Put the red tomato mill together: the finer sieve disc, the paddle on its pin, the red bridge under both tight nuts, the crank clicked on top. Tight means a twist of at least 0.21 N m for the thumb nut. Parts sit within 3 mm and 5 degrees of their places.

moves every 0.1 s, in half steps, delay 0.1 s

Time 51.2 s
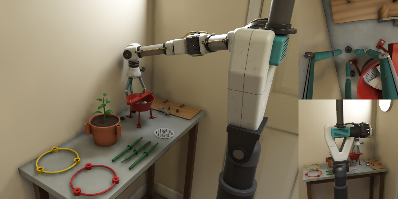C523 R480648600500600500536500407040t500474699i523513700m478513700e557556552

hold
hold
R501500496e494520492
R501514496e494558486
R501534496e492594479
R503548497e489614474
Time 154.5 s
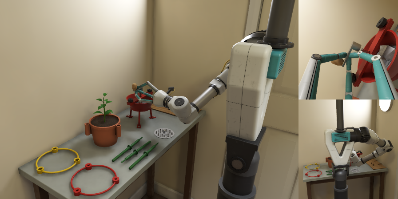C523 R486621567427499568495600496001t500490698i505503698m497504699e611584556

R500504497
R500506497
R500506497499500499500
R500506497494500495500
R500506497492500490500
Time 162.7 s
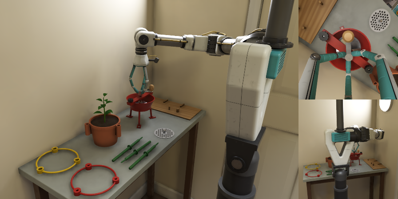C523 R490625575500600500459500409016t500487699i513508699m487508699e582558562

R503508497t500522491i470484485m530482485
R500514497
R500516497
R501520496t500523491i468483484m533481483
R501526496t500526490i465481482m537480481
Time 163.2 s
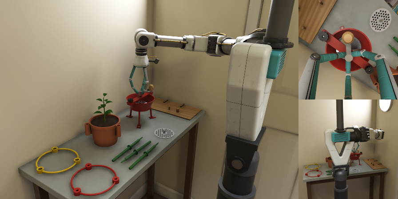C523 R490626575499600500459500409015t500488698i513507698m487507699e582558562

R501528496t500529488i461479479m541478478
R501530496t500531486i460478477m543477476
Rt500532486i461477479m542477477
hold
hold
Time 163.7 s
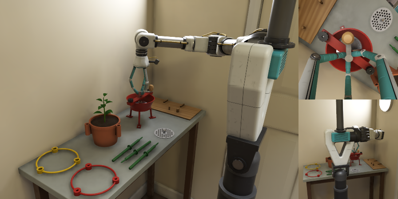C523 R490627576499600501459500409014t500489698i513507698m487507699e582559562

R503516494t500528488i465480482m537479480
R503508494t500525490i468482485m534481483
R503498494t500523490i470483486m532482484
R503490494t500522491i472484487m531483485
R503488494t500521492i473484488m530484486
R503486494i473485488m529484487
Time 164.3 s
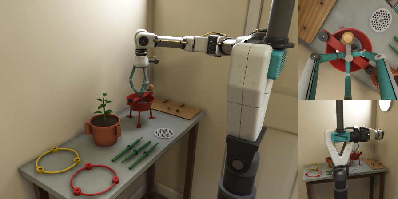C523 R491626575499600500459500409014t500489698i513507698m487506699e582559562

Rt500517494i477487490m524487489
Rt500514496i480489492m521488492
Rt500516495i477487490m523486490
Rt500519494i475486489m525485489
Rt500520492i474486488m527485487
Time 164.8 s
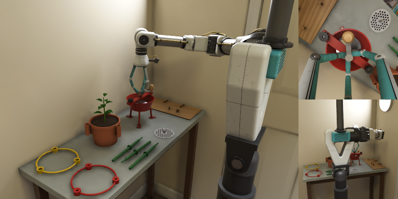C523 R491625575500600500459500409015t500488698i513507699m487507699e582558562

hold
Rt500519493m527485488
Ri474485488
R501498499499500501500
R503500500
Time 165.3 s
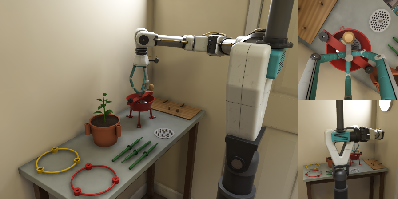C523 R491625575500600500459500409015t500489698i513508699m487507699e582558562

R503504500t500514495i480489492m520488492
R503502497499500501500t500505499i493496498m507496498
Rt500499500i501500500m499500500
R501498496t500499500i501500500m499500500
Rt500499500i501501500m499501500
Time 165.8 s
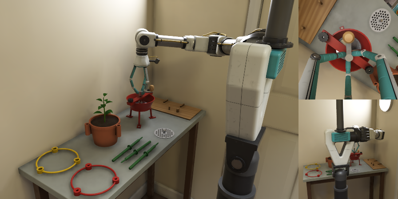C523 R491626575499600499459498409019t500487699i515509699m486508700e583559562

Rt500498500i502501500m499501500
Rt500494500i505503500m495503500
Rt500491500i506503500m494504499
Ri504502500
Rt500496501
R500494497
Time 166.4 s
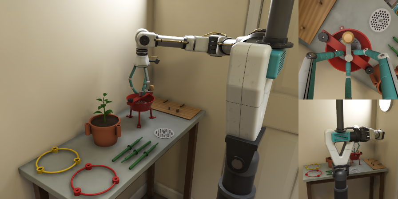C523 R491626575499600499459498409034t500477699i521512699m479512699e583559562

R500476497
R501454496501500501500t500497500i502501500m498501500
R507422490509500508500t500493500i506504500m494503501e527470508
R519400479518500516500t500493500
R538388461528500525500i504502500m496502500
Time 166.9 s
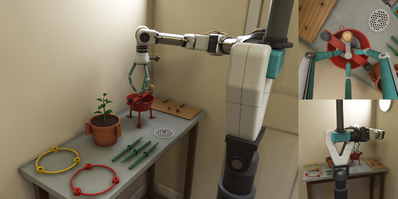C523 R491621575498600500459499409042t500473700i523514699m477514699e584557563

R558390442534500534500
R574402427537500536500
R581420419536500535500
R574440424530500530500
R559458437524500524500
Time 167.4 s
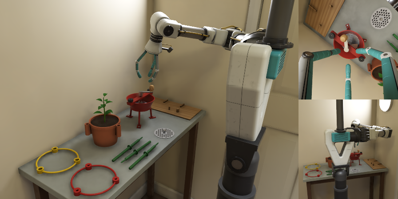C523 R500601567478595522457511410050t500468700i527516700m473516699e604551565

R537476458
hold
R506494487
hold
hold
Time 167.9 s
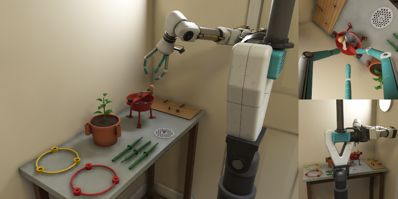C523 R507596560468589532456516412050t500468700i527516700m473516699e615550564

hold
hold
R500498497
hold
hold
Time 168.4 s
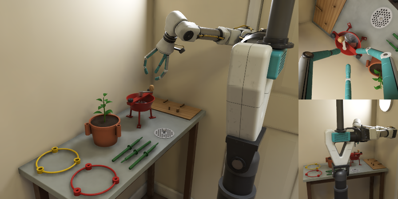C523 R507596560468589532456516412050t500468700i527516700m473516699e615550564

hold
hold
hold
hold
hold
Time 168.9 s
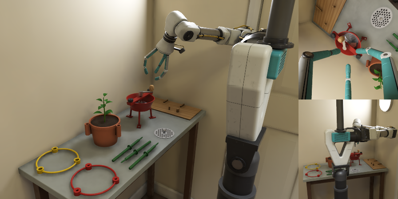C523 R507596560468589532456515412050t500468700i527516700m473516699e615550564

done
